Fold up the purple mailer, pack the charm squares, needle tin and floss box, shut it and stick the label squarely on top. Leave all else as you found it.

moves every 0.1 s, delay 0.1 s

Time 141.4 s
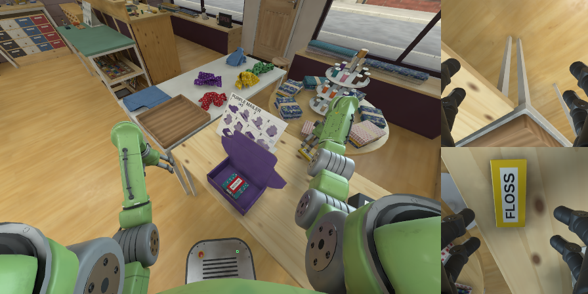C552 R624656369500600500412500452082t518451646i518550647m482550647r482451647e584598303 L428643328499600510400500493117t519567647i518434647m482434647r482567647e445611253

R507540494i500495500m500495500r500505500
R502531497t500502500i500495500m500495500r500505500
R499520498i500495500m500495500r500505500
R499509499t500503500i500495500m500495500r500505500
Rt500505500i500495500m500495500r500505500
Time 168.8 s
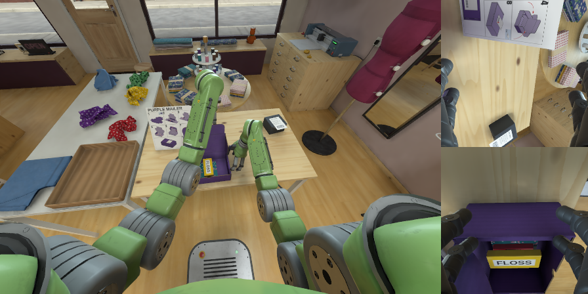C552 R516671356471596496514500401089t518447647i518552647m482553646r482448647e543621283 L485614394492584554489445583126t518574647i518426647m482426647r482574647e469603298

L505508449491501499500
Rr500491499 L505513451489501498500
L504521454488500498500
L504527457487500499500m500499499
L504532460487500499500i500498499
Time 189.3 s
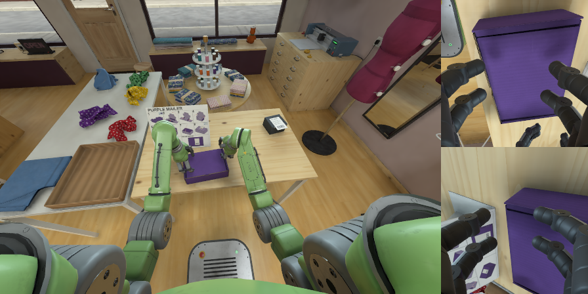C552 R504661369476585547516551415040t518469646i518525646m482525645r482474646e540630269 L458655344518598512492489599066t519543647i518461647m482460647r482539647e449620264

R491499508521502500500t500499501i500508502m500509502r500492502 L495498501t500495500i500505500m500505500r500495500
R492499509521502500500t500498501 Lt500495500i500505500m500505500r500495500
R492499509521502500500i500509502 Lt500495500i500505500m500505500r500495500
R492500509521502500500m500504501 Lt500495500i500505500m500505500r500495500
R492500507517501500500 Lt500494500i500505500m500505500r500495500
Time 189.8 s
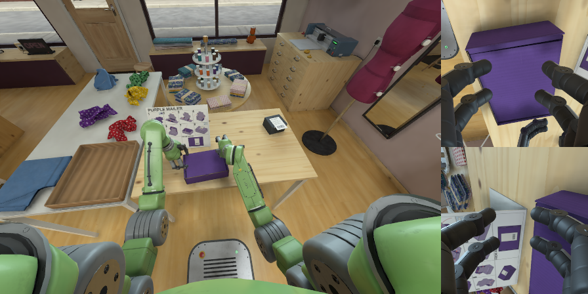C552 R499660376478560577514580441038t518473646i518527646m482527646r482473646e542637257 L453654346520597515494486599050t519535647i518469647m482468647r482531647e447620265

R495500503510501500500 Lt500494500i500505500m500505500r500495500
R499499501 Lt500494500i500505500m500506500r500495500
Lt500494500i500505500m500506500r500495500
Lt500494500i500505500m500506500r500495500
Lt500494500i500505500m500506500r500495500
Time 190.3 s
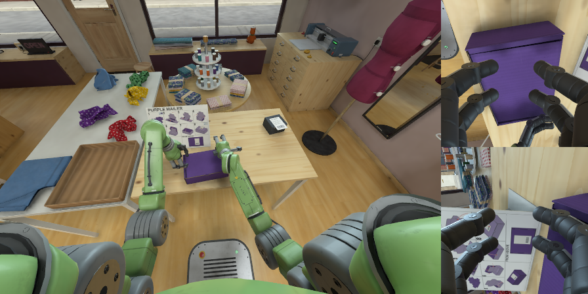C552 R497660378479550584513586451039t518472647i518528647m482528647r482472646e543638255 L453654346520597515493486599035t519527647i518476647m482475647r482525647e447620265

Lt500494500i500505500m500506500r500495500
L501498498t500494500i500505500m500506500r500495500
L501498497t500494500i500505500m500506500r500495500
Lt500494500i500505500m500506500r500495500
Lt500494500i500505500m500506500r500495500
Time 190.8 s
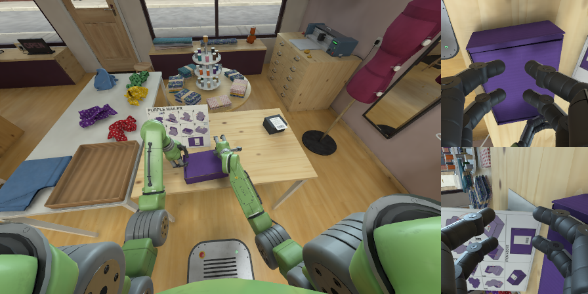C552 R497660378479550584513586451039t518472647i518528647m482528647r482472646e543638255 L453653346520597515493487599018t519517647i518483647m482483647r482517647e447620264

Lt500494500i500505500m500506500r500495500
Lt500494500i500505500m500506500r500495500
Lt500494500i500505500m500506500r500495500
Lt500494500i500505500m500506500r500495500 B500497500
Li500505500r500495500 B501491500
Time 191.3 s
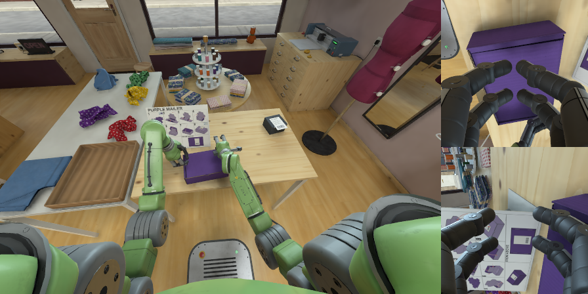C552 R497660378479550584513586451039t518472647i518528647m482528647r482472646e543638255 L453653346520597515493487599002t519508647i518490647m482492647r482510647e447620264

Lt500497499i500503499m500504499r500497499 B503483501
Lt500491496i500513495m500513494r500488495 B504475502
Lt500496498i500506498m500505498r500495498 B505467502
Li500506498m500505497r500495498 B506459502
Li500505498m500505498 B507452503
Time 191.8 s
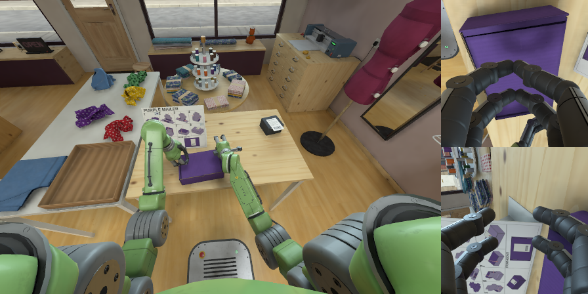C552 R498660378479550584513586451039t518472647i518528647m482528647r482472646e544638256 L454654346520597515493487599000t519504647i518493647m482495647r482507647e448620265

Lt500497498m500505498 B508447504
Lm500505498 B508442504
Lm500505497 B509437504
Lt500496498i500506497m500506497 B510433504
B510431504
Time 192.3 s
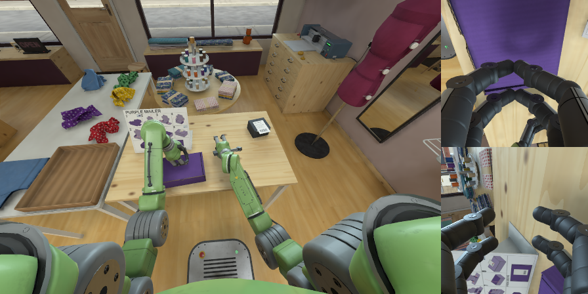C552 R498660378479550584513586451039t518472647i518528647m482528647r482472646e543638255 L453654346520597515493487599000t519505647i518493647m482495647r482507647e448620265

B510429504
Li500505497 B511428505
Li500505498m500505498 B511429505
Lt500497498 B510431504
Li500505498 B509433504
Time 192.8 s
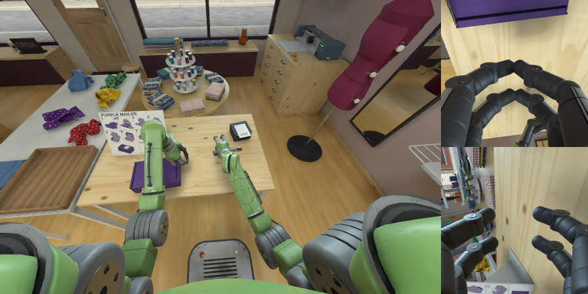C552 R497660378479550584513586451039t518472647i518528647m482528647r482472646e542638255 L453653346520597515493486599000t519505647i518493646m482495647r482507647e447620265

B509437504
B509441504
B508447503
Li500504498 B507452503
B506459502
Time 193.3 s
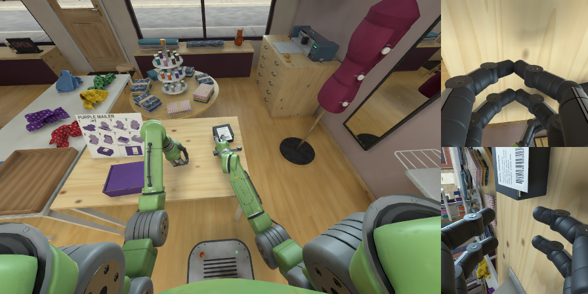C552 R497660378479550584513586451039t518472647i518528647m482528647r482472646e542638255 L452653346520597515493486599000t519505646i518493646m482495647r482507647e446620264

Lm500504497r500496497 B505466502
B504475502
Lt500498499r500496498 B502483501
B501491500
hold
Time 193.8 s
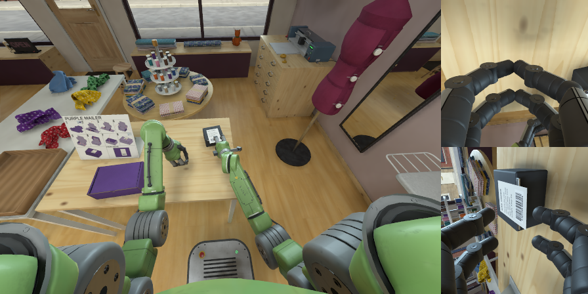C552 R497660377479550584513586451039t518472647i518528647m482528647r482472646e541638255 L452653345520597514493487599000t519505646i518493646m482495646r482507646e445620264

hold
hold
hold
hold
R501502500i500499500 Lr500497498
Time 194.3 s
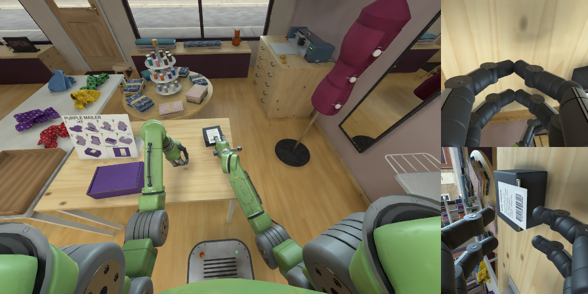C552 R498660378479550584513586451039t518472647i518528647m482528647r482472646e543638255 L453654346520597515493487599000t519506646i518493646m482495646r482507646e447620265

R497513505503500501500t500505500i500495500m500495500r500505500
R493525510506500502500
R492531513507500503500t500505500i500495500m500495500
R492527515507500503500t500505500i500495500m500495500r500504500
R493517516t500505500i500495500m500495500r500504500
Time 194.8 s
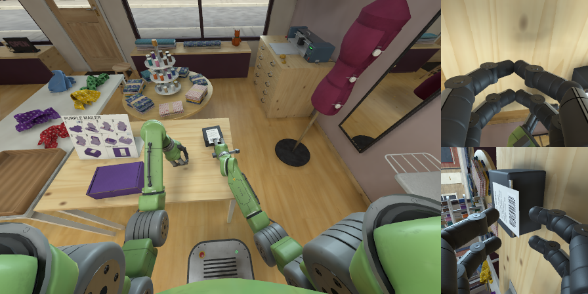C552 R495668382478545587511589457029t518477647i518523647m482524647r482477646e542639257 L453653346520597515493486599000t519506646i518493646m482495646r482508645e447620265

R494507517t500505500i500495500m500495500r500504500
R496502517501500500500t500505500i500495500m500495500r500504500
R497501516t500505500i500495500m500495500r500504500
R498500510t500505500i500495500m500495500r500504500
Rt500505500i500495500m500495500r500504500
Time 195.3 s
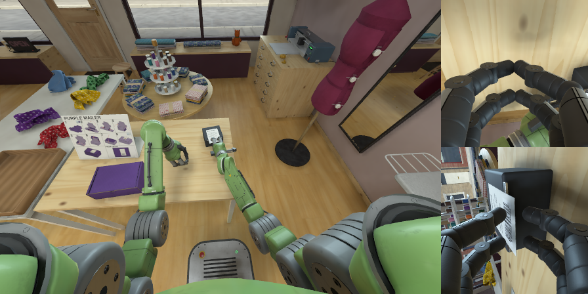C552 R492673391478541589510591461014t518485647i518516647m482517647r482482646e538639265 L453653345520597515493486599000t519506646i518493646m482495646r482508645e447620264

Rt500505500i500495500m500495500r500504500 Li500503499
Rt500505500i500495500m500495500r500504500 Lm500503499
Rt500505500i500495500m500495500r500504500
Rt500505500i500495500m500495500r500504500
Rt500500499i500495500m500495500r500505500
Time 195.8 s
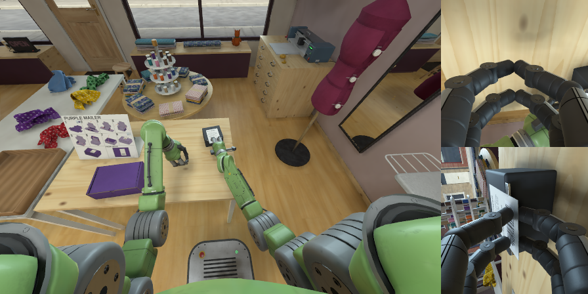C552 R492673392478541589510591461001t518493647i518509647m482509647r482488646e538638266 L453653345520597515493486599000t519506646i518492646m482495646r482508645e447620264

Rt500499499i500499499r500505500
Ri500500499m500500499r500505500
R500499500t500502499i500496498m500497498r500502499
R500495500t500506498i500491497m500491496r500505497
R500489501t500509497i500486494m500485494r500509495
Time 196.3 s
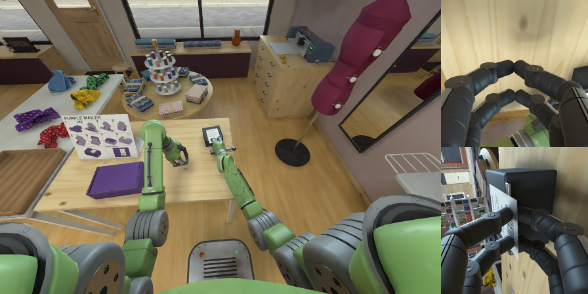C552 R492673392478541589510591461000t518492646i518508647m482508647r482493647e538638266 L453653345520597515493487599000t519506646i518492646m482495646r482508645e447620264

R499483503501500500500t500509496i500486494m500485493r500512494
R499478504502500501500t500509496m500488494
R499472504502500501500m500489495
R500469501502500501500
R502466490r500513494 Lm500504498
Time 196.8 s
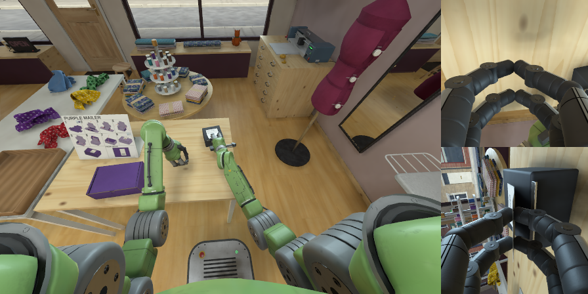C552 R492664393477539589509592462000t518493646i518505646m482504646r482492646e537637267 L453653345520597515493487599000t519506646i518492646m482495646r482508645e447620264

R503468476501502500500
R504478462501504500500 Li500504498
R504491451500506500500
R504499446500507500500
R504499445500508500500
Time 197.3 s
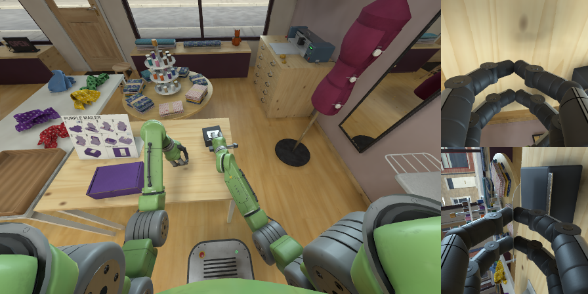C552 R493652377483538591507593463000t518493646i518505646m482504646r482493646e543639252 L453653345520597514493487599000t519506646i518493646m482495646r482508645e447620264

R504501445500508500500
R504501449500508500500
R503501467501505500500
hold
R500500498 Li500503499
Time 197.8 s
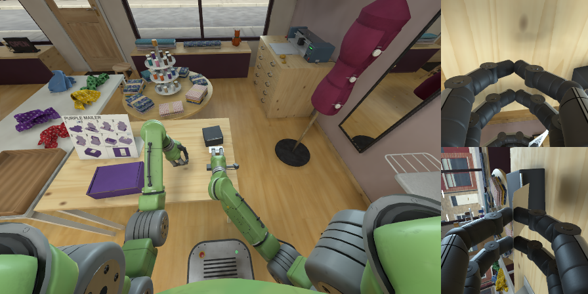C552 R495652356493537592503593463000t518493646i518505646m482504646r482493646e551639241 L453653346520597515493487599000t519506646i518493646m482495646r482508645e447620265

Lr500497499
hold
Lm500503499 B499504500
B499511501
B498519502
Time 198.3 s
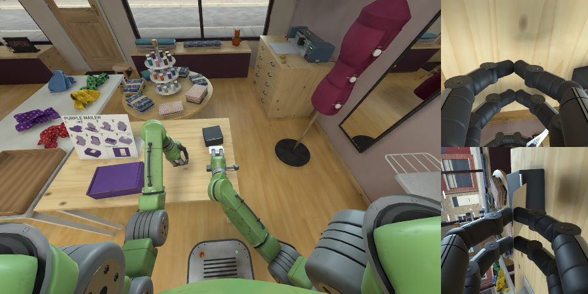C552 R495652355493537593503593463000t518493646i518505646m482504646r482493646e550639240 L453654346520597514493487599000t519506646i518492646m482495646r482508646e446620264

B497527503
Rt500509495i500489495 B495535503
B494542504
B494548505
B493554505
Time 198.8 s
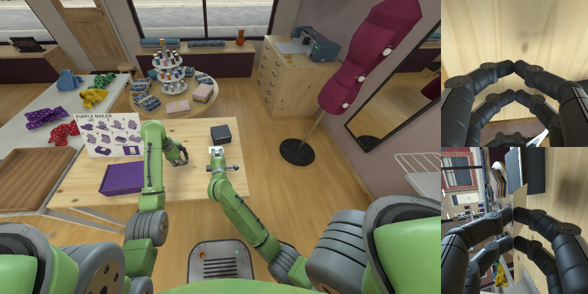C552 R495652355493537593503593463000t518493646i518505646m482504646r482493646e550639240 L452653345520597514493487599000t519506646i518492646m482495646r482508646e446620264

B493559505
B492562506
Lr500496499 B492565507
B491567507
B491569507
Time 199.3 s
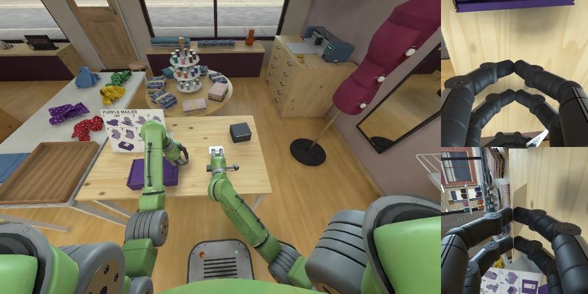C552 R495652355493537593503593463000t518493646i518505646m482504646r482493646e550639240 L453653346520597514493487599000t519506646i518492646m482495646r482508646e447620264

B491569507
Lm500504498 B491568506
B491566506
B492564506
B493559506
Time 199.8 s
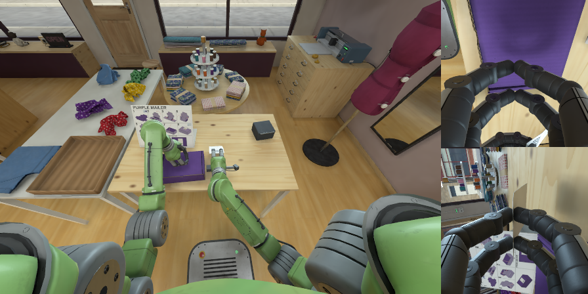C552 R495652355493537593503593463000t518493646i518505646m482504646r482493646e551640241 L453654346520597515493487599000t519506646i518492646m482495646r482507646e447620265

B493555505
B494549505
B495543504
B495536504
Rm500490496r500514493 B496529503
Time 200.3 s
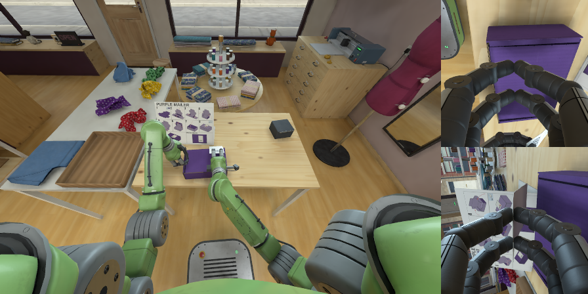C552 R496652355493537593503593463000t518493646i518505646m482504646r482493646e552640241 L453654346520597515493486599000t519506646i518492646m482495646r482507646e448620265

B497521502
B499513501
hold
Lr500497499
hold
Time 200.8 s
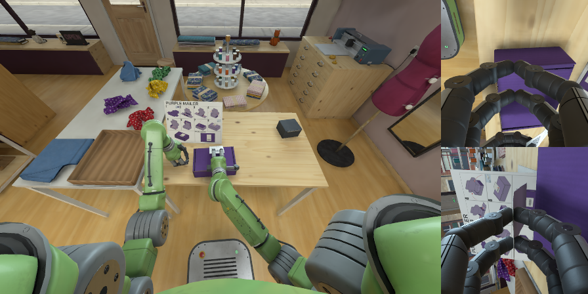C552 R496652355493537593503593463000t518493646i518505646m482505646r482493646e552640241 L454653346520597515493486599000t519506646i518492646m482495646r482507646e448620265

hold
hold
R499501498 L502500500
R499508496 L518501511498500499500
R500516495 L536502522497500499500
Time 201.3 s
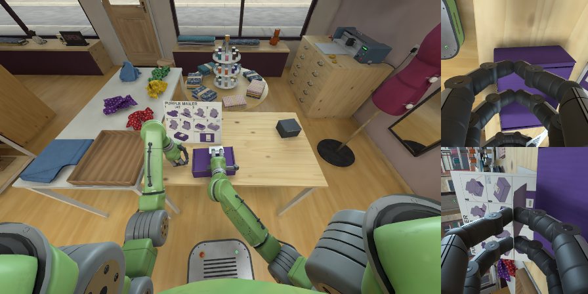C552 R495652355493537593503593463000t518493646i518505646m482505646r482493646e551640241 L453654346520597515493486599000t519506646i518492646m482495646r482508646e447620265

R501518495499500500500 L546502529496500499500
R502516496 L547502529496500499500
R501512495497500500500 L547502528496499498500
R500512494495500500500 L547502528496499498500
R500511493492500499500 L547502528497500498500
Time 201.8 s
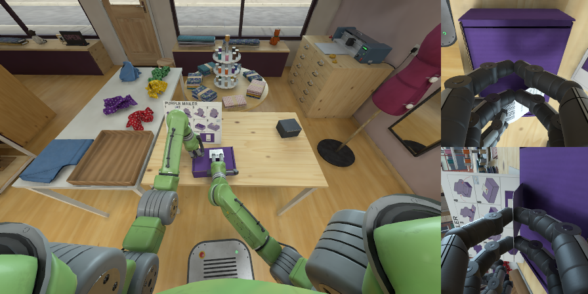C552 R495661353493540591503592460000t518493646i518505646m482505646r482493646e552640239 L476655360522597506493496600000t519506646i518492646m482495646r482508646e455612284

R500511494490500499500 L545505526497500498500
R500511495488500499500 L541518517
R500510496488500499500 L535530507
R500505498492500499500 L521530500
R500501498 L507521498
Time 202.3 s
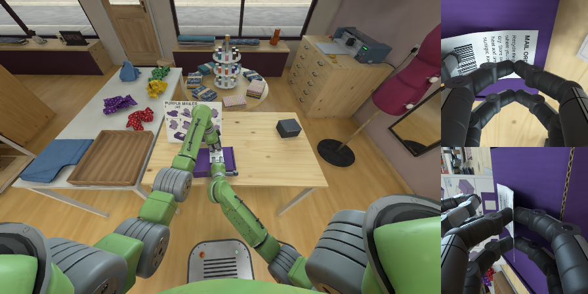C552 R495667350494556583504583444000t518493646i518505646m482505646r482493646e550639241 L497664370524597501493501600000t519506646i518492646m482495646r482508646e464609294

R500500498499500500500 L500512498
L499509498
Ri500490496m500489495 L500507499i500504499
L500508499t500487493i500520489m500519489r500481489
L500508499499500500500t500476484i500535476m500534475r500466476
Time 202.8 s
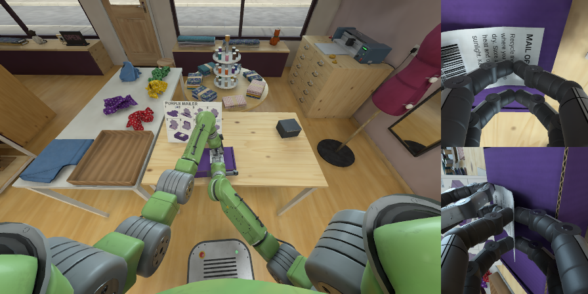C552 R495667350494557582504582443000t518493646i518505646m482505646r482493646e550639242 L498669370524597503493499600000t519505646i518492646m482495646r482508646e464611294

Lt500470479i500542467m500541467r500459468
Lt500471480i500541468
L499507497i500541469
hold
hold
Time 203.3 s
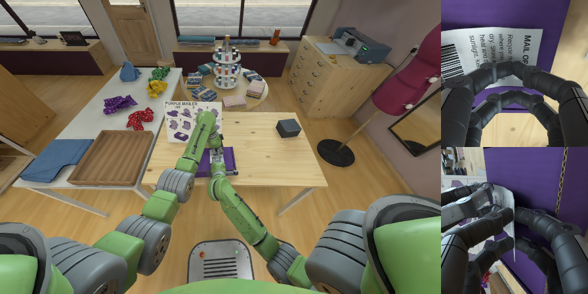C552 R495667350494557582504582443000t518494646i518505646m482505646r482493646e550639242 L498669371524597503493499600000t519503644i518494645m482497644r482506644e464611295

R499499500
R499499501 Lt500471481i500542469m500541469r500459470
hold
Lm500541468
Lr500459468
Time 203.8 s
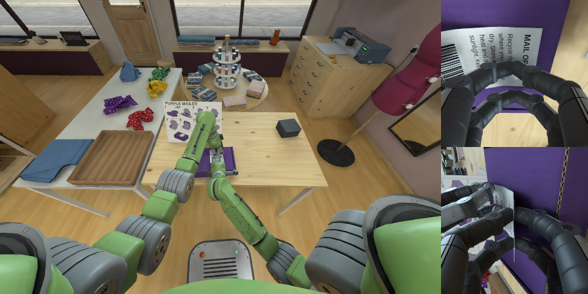C552 R495667351494557582504582443000t518494646i518505646m482505646r482493646e549639242 L498669371524597503493499600000t519502644i518494645m482497645r482506645e464611295

hold
Rt500505498i500495498m500494498r500507497
R500498501t500499500i500499500m500499500r500501500
R500497502i500501500m500501500r500499500
R500497502t500499500i500502500m500502500r500498500
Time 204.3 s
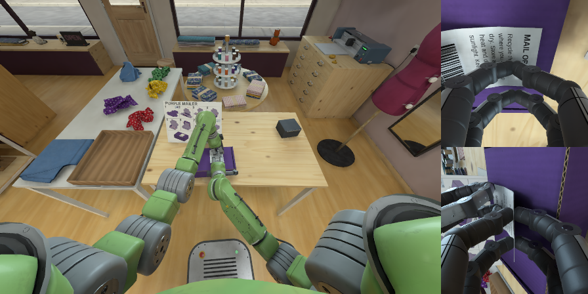C552 R495667351494557582504582443000t518493646i518506647m482505647r482493646e549639242 L498669371524597503493499600000t519502645i518493645m482497645r482506645e464611295

R500498502t500499500i500503500m500503500r500498500
R500498502t500498500i500503500m500503500r500497500
R500498499500499501500t500492500i500510500m500512500r500492500
R501498493t500493500m500513500r500493500
R501498489500500500500i500507500m500512499
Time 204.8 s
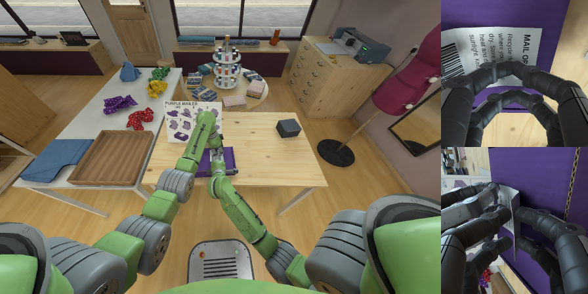C552 R495666352494557582504582443005t518489646i518510647m482510647r482488646e549639242 L498669371524597503493499600000t518502645i518493645m482497645r482506645e464611295

R501498487t500498500m500505499
R500499487m500499500
R501499488
R501499486m500497500
R501497483m500498500
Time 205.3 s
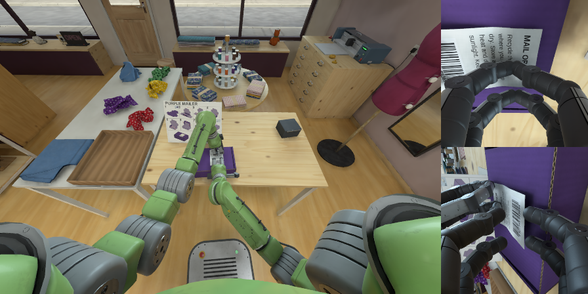C552 R496665346494557582504582443018t518483646i518517647m482519646r482483646e552639239 L498669371524597503493499600000t518502645i518493645m482497645r482506645e464611295

R501496480
R501495478
R501495482
R501497491
hold
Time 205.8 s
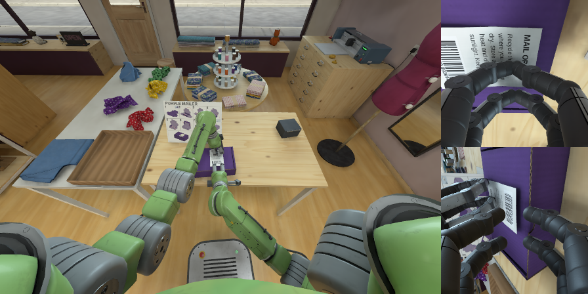C552 R497663336494557582504582443018t518483646i518517647m482517646r482483646e558637235 L498669371524597503493499600000t518502645i518493645m482497645r482506645e464611295

R500500500
hold
R507500503496499501500 L500503495
R519499510490497502500 L500494490
R529497515486495504500 L501491485
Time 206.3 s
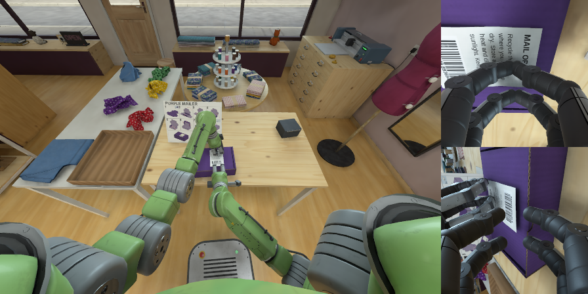C552 R498663336493559581504581441018t518483646i518517647m482517646r482483646e558637234 L498669371523597502493499600000t518502645i518494645m482497645r482506645e464611294

R532496515485494504500 L501494481t500471480m500541467
R531496515484495504500 L501504481i500543467
R529497517484495504500 L500510489
R525499520484495505500 L500510497
R520502524484495505500
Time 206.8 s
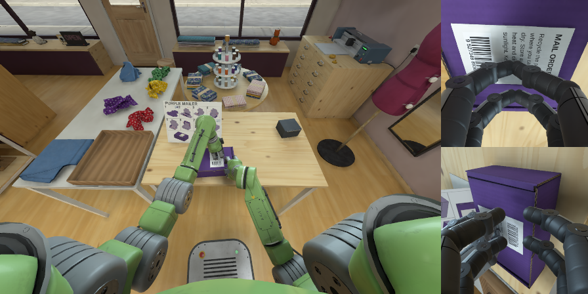C552 R513662344481577561505563422018t518483646i518517647m482517646r482483646e550635237 L498669363524597502493499600000t519502645i518493646m482497645r482506645e463615288

R515505527483496504500
R511508528483496504500
R507511522487497504500
R504516511493499502500 L499505499
R501519503 L500505495
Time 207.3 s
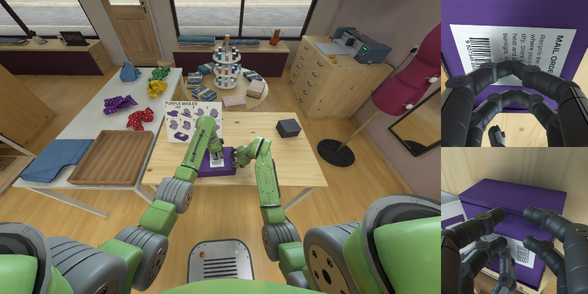C552 R520666356470588536507540408018t518483646i518517647m482517646r482483646e546632260 L498669363524597502493500600000t519502645i518493646m482497645r482506645e463614288

R500517499 L500505488
R500512499 L501505482
L501505479
Rm500505503 L501505480
Rm500507504 L501505481
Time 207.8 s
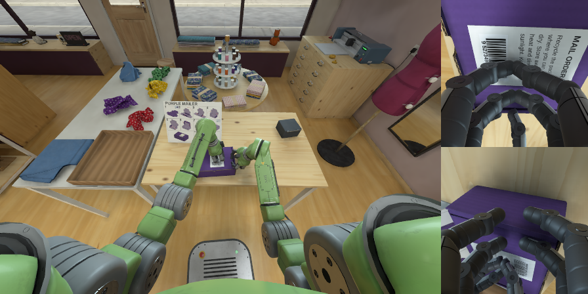C552 R520672357469589534507538408018t518483646i518517647m482512644r482483646e546633261 L499669358524597503493499600000t519502645i518494645m482497645r482506645e463617283

R500498500m500508504 L500496485
R500486500m500509505 L497482491500500500500
R504473500502501499500m500510504 L485472497503500501500
R512464499506501497500m500503501 L465474498508500502500
R520462499510502495500m500498499 L450480497511499503500
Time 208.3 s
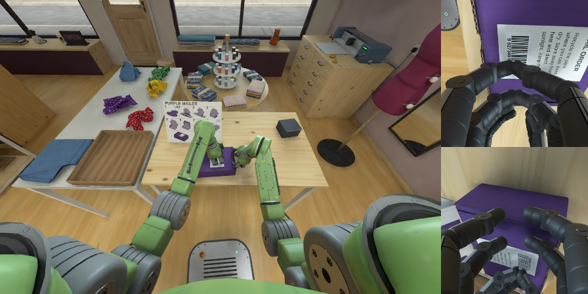C552 R521667356470589535506538408018t518483646i518517647m482520648r482483646e546632260 L496664352523597504493497600000t519502645i518493646m482497645r482506645e461618276

R527463500513504494500m500496498 L444484497512499504500
R523471500512503495500 L444486499512499505500
R513486500506502497500e501499494 L444487500512499505500e485514481
L444488500513499506500t500476485i500536475m500535475r500465476
L444488500513500506500t500483489i500528483m500527482r500473483
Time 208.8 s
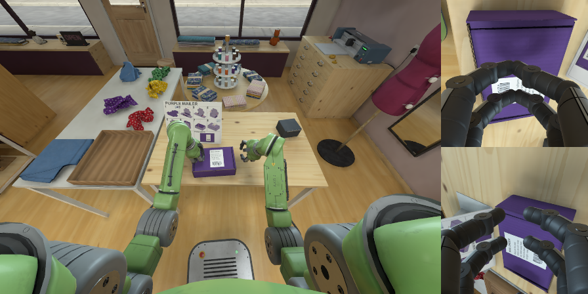C552 R532651358479583551506553415018t518483646i518517647m482517646r482483646e547631256 L467654353516595527492474596000t519502645i518493646m482497645r482506645e451624264

R499499500 L456489499510500504500t500489494i500519490m500518490r500482490
L477494498505499502500t500496497i500509496m500508496r500492496
Lt500500499i500502499m500501499r500499499
Lt500500499
Li500502499
